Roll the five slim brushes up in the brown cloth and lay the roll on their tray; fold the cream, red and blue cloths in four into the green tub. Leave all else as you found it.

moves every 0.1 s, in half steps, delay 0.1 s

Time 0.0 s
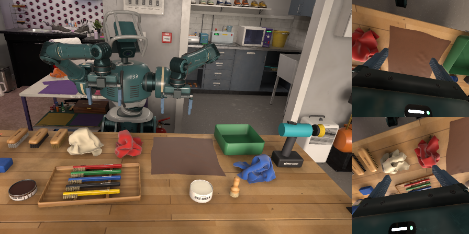C526 R430602483499600501600501504110e365559519 L504614499500600499600500504110e544557562

hold
R500496500 L500496500
R500484500e500484500 L500484500e500484500
R500468500e500466500 L500466500e500466500
R500454500e500456500 L500454500e500456500
R500446500e503454501 L500448500e498454501
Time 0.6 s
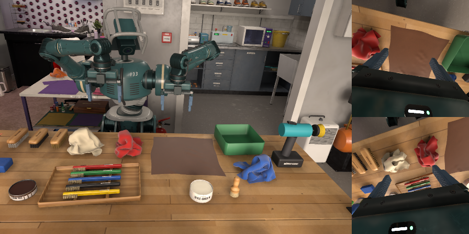C526 R430597483499600501600501504110e365556519 L504609499500600499600500504110e544554563

R500450500e503456501 L500450500e498456501
R500458500e500460500 L500458500e500458500
R500462500e500460500 L500462500e500460500
R500462500e500460500 L500462500e500460500
R500460500e500460500 L500460500e500460500
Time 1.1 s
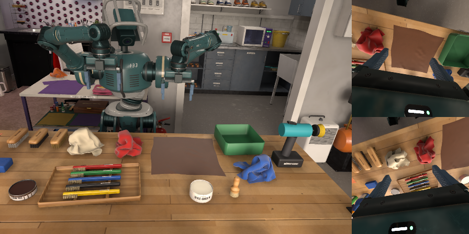C526 R430584483499600501600501504110e365544519 L504596499500600499600500504110e544542563

R500462500e500460500 L500462500e500460500
R500472500e497464497 L500472500e502464499
R500488500e497478497 L500488500e504478498
hold
hold
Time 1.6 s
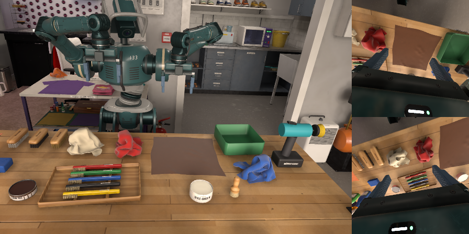C526 R430577483499600501600501504110e365534519 L504589499500600499600500504110e544532562

hold
hold
hold
B501504500
B503511500
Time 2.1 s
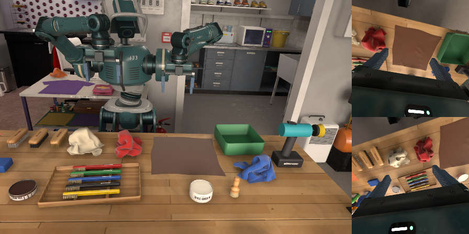C526 R430577483499600501600501504110e365534519 L504589499500600499600500504110e544532562

B505520500
B507526500
B508529500
B508529501
B507526501
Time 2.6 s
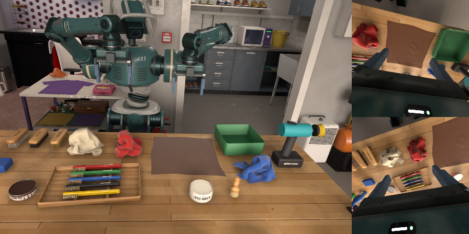C526 R442577480499600501600501504110e376534516 L517589496500600499600500504110e555532560

B505521500
B503513500
hold
B500500500
B500500500
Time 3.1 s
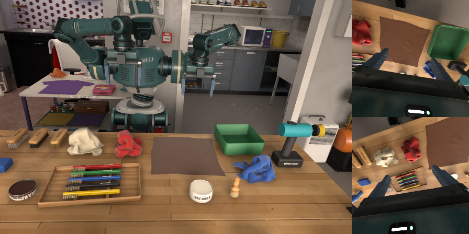C526 R451577479499600501600501504110e386534514 L525590494500600499600500504110e565532558

B501502500
B501504500
B501505500
B501505500
B502506500
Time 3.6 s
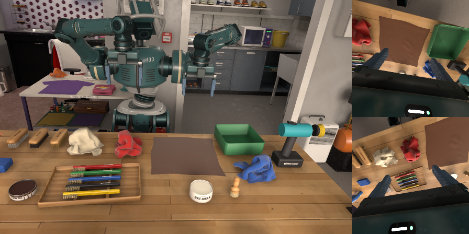C526 R452577478499600501600501504110e387534514 L526589494500600499600500504110e566532558

B502507500
B502507500
B502507500
B502508500
B502509500
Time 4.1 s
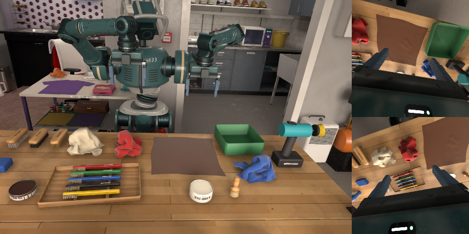C526 R456577477499600501600501504110e390534513 L530589493500600499600500504110e570532557

B502509500
B503510500
B503510500
B503510500
B502510500
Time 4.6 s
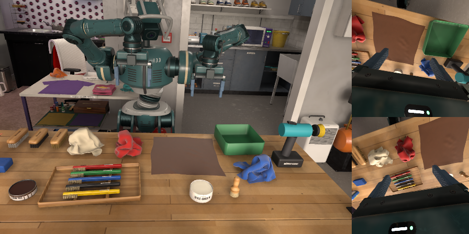C526 R461577476499600501600501504110e396534512 L536589492500600499600500504110e575532556

B502510500
B503510500
B503510500
B503510500
B502510500
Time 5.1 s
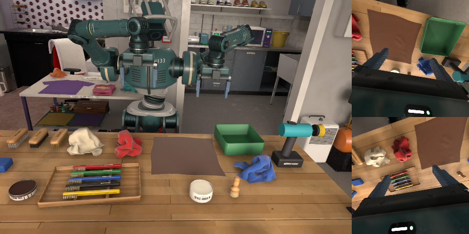C526 R467577475499600501600501504110e401534510 L541589490500600499600500504110e581532554

B502510500
B502509500
B503508501
B503508501
B502508500
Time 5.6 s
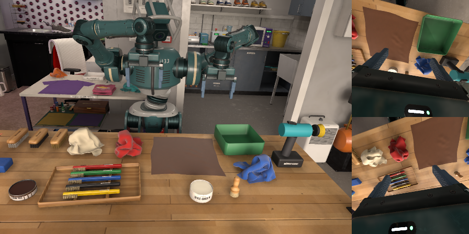C526 R472577474499600501600501504110e406534509 L546589490500600499600500504110e586532553

B501507499
B501506500
B502505500
B502504500
B501504500
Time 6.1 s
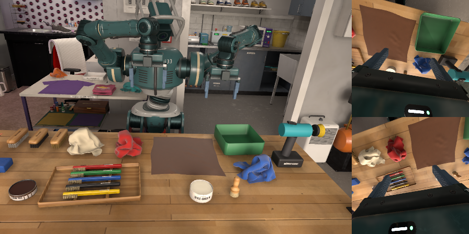C526 R475577473499600501600501504110e410534508 L550589489500600499600500504110e590532553

hold
B500502500
hold
hold
hold
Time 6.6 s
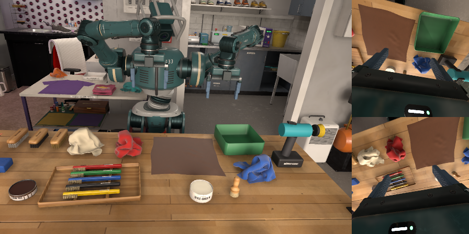C526 R477577473499600501600501504110e411534508 L551589489500600499600500504110e591532552

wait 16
B500502500
B499508500
B498515500
B498523500
B497528500
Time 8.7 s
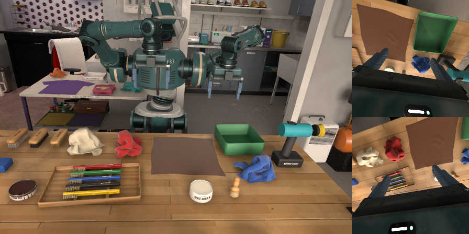C526 R479577473500600501600500504110e415534509 L554589489500600499600500504110e594532553

B497531499
B497530499
B497527500
B497523500
B498516500
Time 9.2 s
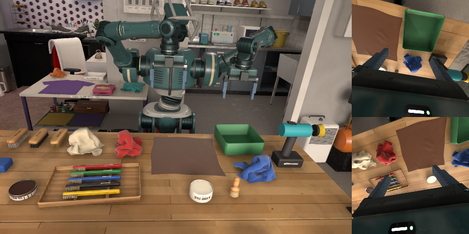C526 R494577475499600501600501504110e430534511 L569589491500600499600500504110e610532555

B499508500
hold
hold
hold
hold
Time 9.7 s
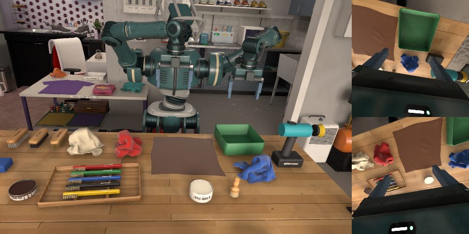C526 R500577476499600501600501504110e435534512 L574589492500600499600500504110e614532556

hold
hold
R504502500501502497500
R514504503503502492500
R521506504504504485500
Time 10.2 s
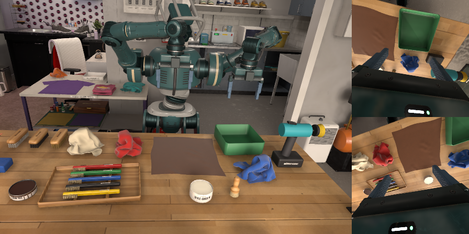C526 R501578476501600501600499503110e435534511 L574589492500600499600500504110e614532556

R528508505506506480500e492506497
R538508507511508475500e494506496
R547506508513512470500e492512492
R554502509515514465500e487518490
R560498508520518461500e487520490
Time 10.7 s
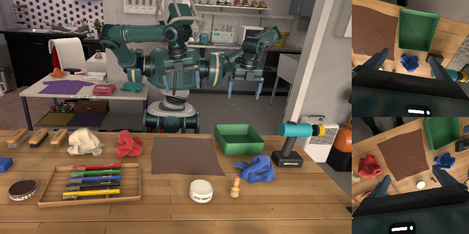C526 R511580478524597509597477494110e433537510 L574589492500600499600500504110e614532556

R564490507524522455500e484520489
R566482502527528453500e482524488
R566470497531532451500e482526488
R562460488534536448500e480528489
R557452475539540446500e477532488
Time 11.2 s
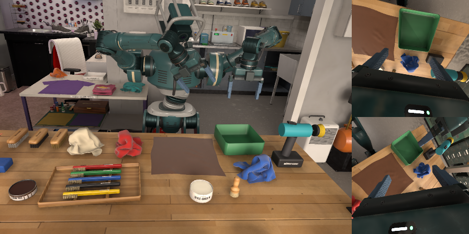C526 R529574479565573520574445461110e429543507 L574589492500600499600500504110e614532556

R549446461546544445500e477534488
R535442445552550444500e475534489
R521442429557554446500e474538492
R503448411560556447500e474540492
R483462396564558448500e474542492
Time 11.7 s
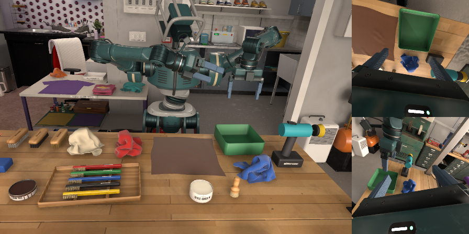C526 R539559465597524503515453413110e423552504 L574589492500600499600500504110e614532556

R462478383568560451500e473540494
R444502376571562453500e474540496
R427526373575564456500
R411556377576566460500
R399582389578566464500
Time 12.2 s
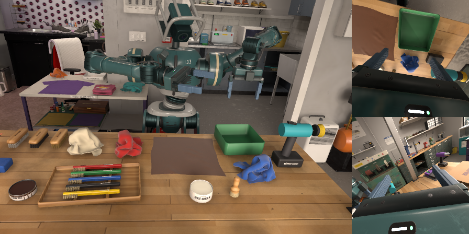C526 R525560432587498451453525415110e417562503 L574589492500600499600500504110e614532556

R388606405579566465500e478540501
R382626425577566471500e477542503
R374638446575566478500e478536505
R367636465572566484500e479528507
R363626481568566490500e482518508
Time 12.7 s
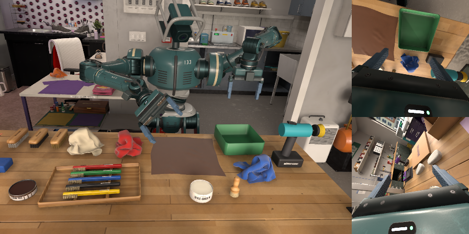C526 R493592410546531416437577494110e410573504 L574589492500600499600500504110e614532556

R358610495562562497500e485510506
R360592509560556502500e489504505
R366576524559552505500
R383562538558544503500
R399548549555536500500
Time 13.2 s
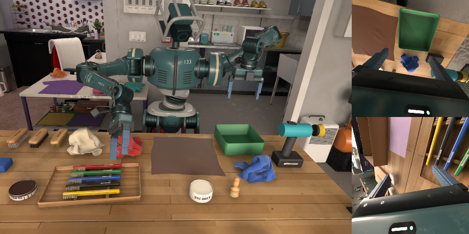C526 R456619412503576435455559567110e406576505 L574589492500600499600500504110e614532556

R417536556551530497500
R434526559549524496500
R451518558544520496500
R462510554539516494500
R471504548534512492500e498492501
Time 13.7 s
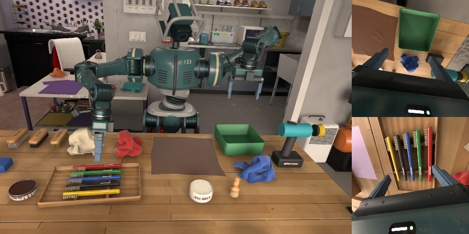C526 R437627428494597476477522595110e403576507 L574589492500600499600500504110e614532556

R479500542527508492500
R485498535522506495500
R489498525517504495500
R494498516512502497500
R498498510506500499500
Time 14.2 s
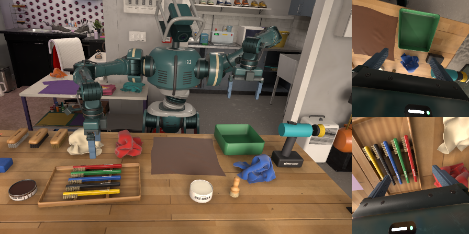C526 R432627437500600498484502599110e402575508 L574589492500600499600500504110e614532556

R499500503502500499500
R500500500
hold
hold
R500506500500500500488
R500512500500500500475
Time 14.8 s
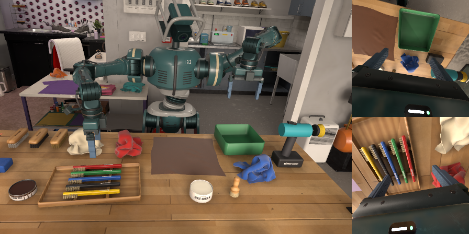C526 R432627438500600500484500599110e402575507 L574589492500600499600500504110e614532556

R499518498
R499522498500500500475
R500526500
R500526500501500502480
R499526498
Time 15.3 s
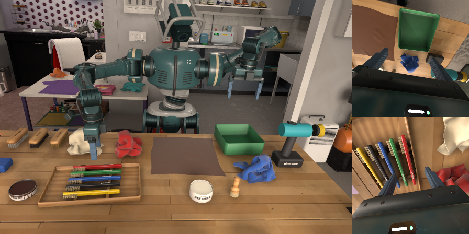C526 R432633438500600500484500599069e402578507 L574589492500600499600500504110e614532556

R499528498500500500484
R500528500
R498526501500500500485e496506502
R500524500e500502500
R499520498500500500484
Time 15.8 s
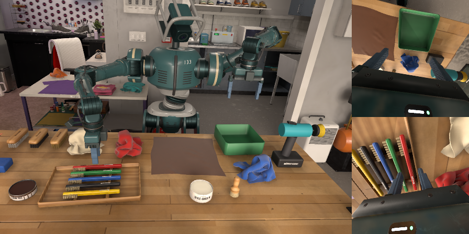C526 R431640438500600500484500599037e403581507 L574589492500600499600500504110e614532556

R499518498
R500514500
R500506500
hold
hold
hold
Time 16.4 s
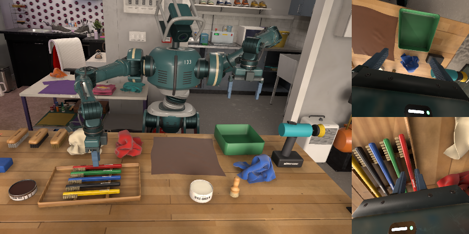C526 R431644438500600500484500599024e403582507 L574589492500600499600500504110e614532556

R500502500
R500506500
R500510500
R500510500
R500510500
R500512500
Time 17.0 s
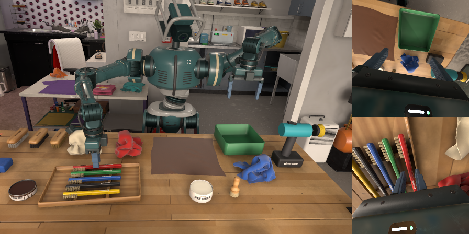C526 R431645438500600500484500599024e403583507 L574589492500600499600500504110e614532556

R500512500
R500510500
R500508500
hold
R500502500
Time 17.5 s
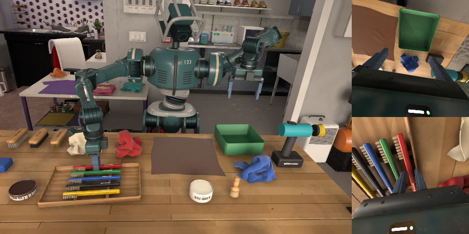C526 R431648438500600500484500599024e403584507 L574589492500600499600500504110e614532556

hold
hold
R500500500500500500483
hold
hold
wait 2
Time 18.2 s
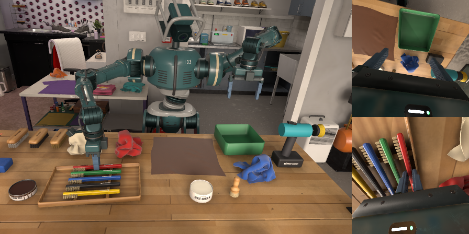C526 R431648438500600500484500599012e403584507 L574589492500600499600500504110e614532556

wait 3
R500488500
R503476501
R503464503
R503460503
R505462502
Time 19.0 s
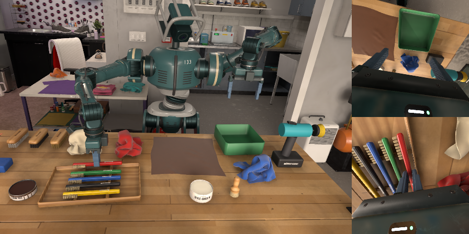C526 R432644438500600500484500599012e403582507 L574589492500600499600500504110e614532556

R510464502
R518466505
R526470510500502500500
R541470515500504500500
R554472518500504500500e509482496
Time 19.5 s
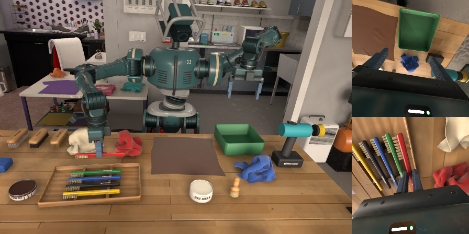C526 R436634439500600500485500599012e403579507 L574589492500600499600500504110e614532556

R563474525500504500500e511478495
R569478527500504500500
R569484529502504499500
R567488529502504499500
R566496530500504500500
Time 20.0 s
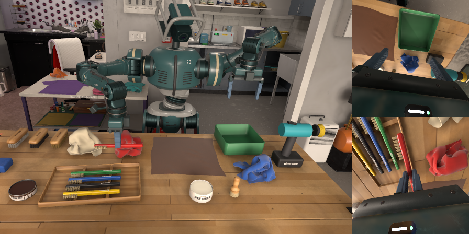C526 R453627446499600500489500599012e406575505 L574589492500600499600500504110e614532556

R565502533500504500500
R569506537500504500500
R571508543500504500500e524496490
R573508547500504500500
R574510548500504500500
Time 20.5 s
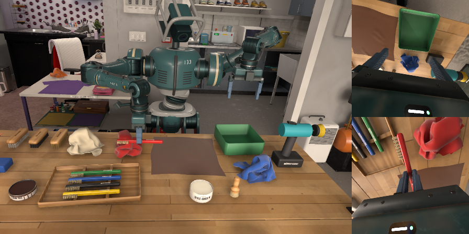C526 R471628456499600500493500600012e412574502 L574589492500600499600500504110e614532556

R574514548502504499500
R572516549502504499500
R569516548499504498500
R568516546499504498500e543500488
R562516541500504500500
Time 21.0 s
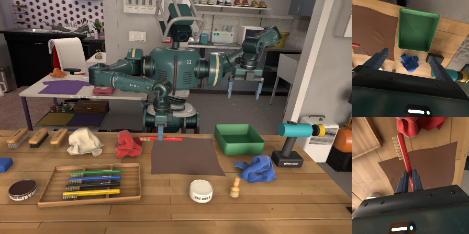C526 R491632470499600500497500600012e422576499 L574589492500600499600500504110e614532556

R555518537500504500500
R549518531
R542520525500502500500
R534522518500502500500
R528526514
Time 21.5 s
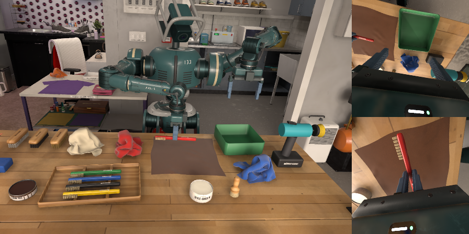C526 R506636479499600500500500600012e433577496 L574589492500600499600500504110e614532556

R525530513
R525534511500502500500
R524534509
R519532509
R514526507499502498500
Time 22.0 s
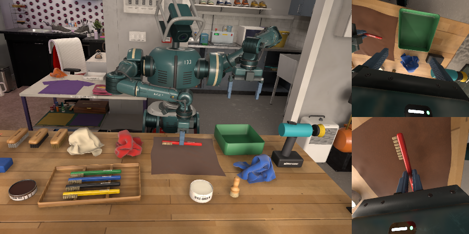C526 R513645483499600500501500600012e440582496 L574589492500600499600500504110e614532556

R511520504
R506512504500500500500
R503504501
hold
hold
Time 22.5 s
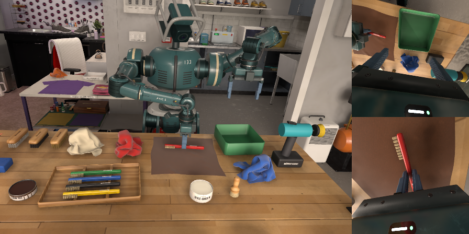C526 R516650484500600500502500600012e442585496 L574589492500600499600500504110e614532556

hold
R500502500
R500506500e500496500
R500510500
R500510500
R500510500
R500508500
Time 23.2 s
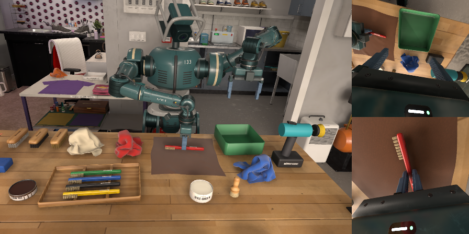C526 R516651484500600500502500600012e442585496 L574589492500600499600500504110e614532556

hold
R500500500
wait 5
R498500501500500500510
R498500501500500500506
hold
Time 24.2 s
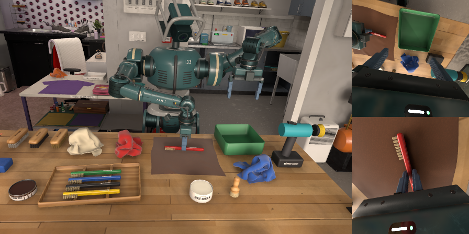C526 R515652484500600500502500600012e442585496 L574589492500600499600500504110e614532556

hold
hold
hold
R500500500500500500506
hold
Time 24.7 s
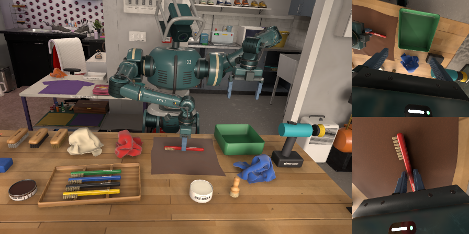C526 R515652484500600500502500600018e442585496 L574589492500600499600500504110e614532556

hold
hold
R500496500
R499480498
R497464499
R497454497
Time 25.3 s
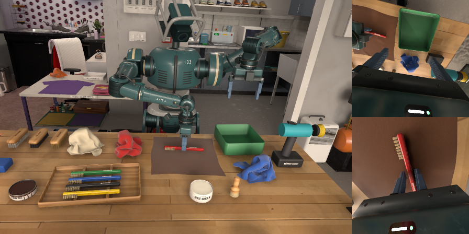C526 R515650484500600500502500600024e442585496 L574589492500600499600500504110e614532556

R494452496
R488460492
R480470489
R470474482500498500500
R461474476500496500500
